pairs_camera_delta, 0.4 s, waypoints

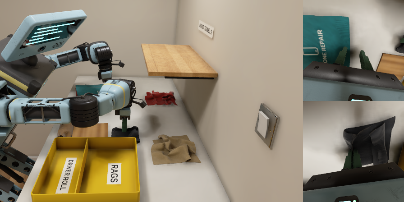R -128 132 1299, -6 93 36, 11 36 -93, 3. L -220 -51 1464, 11 90 42, 10 41 -91, 39. Base. Camera 661, 5 -92 -40

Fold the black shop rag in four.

R: position x=+1 y=-33 z=-23 rotation rx=+1.6 ry=+0.0 rz=+0.4 grip=+1 | L: position x=+0 y=+0 z=+0 rotation rx=+0.1 ry=+0.0 rz=+0.0 | base forward=+0 left=+0 turn_left=+0.0
